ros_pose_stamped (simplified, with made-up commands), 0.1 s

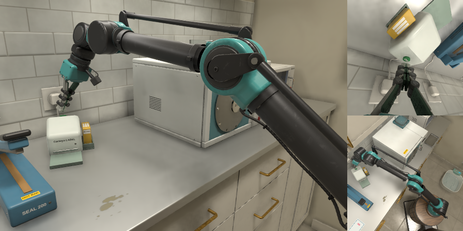R 724 744 1035, 2 44 -90, -87 44 20, 0. Camera -101 358 1274, 95 0 -31, 1 -100 2
pose: {position: {x: 0.7243, y: 0.7444, z: 1.0346}, orientation: {x: -0.490, y: 0.841, z: 0.193, w: 0.122}}
gripper: {position: 0.0000}

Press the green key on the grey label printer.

pose: {position: {x: 0.7200, y: 0.7431, z: 1.0246}, orientation: {x: -0.484, y: 0.845, z: 0.192, w: 0.124}}
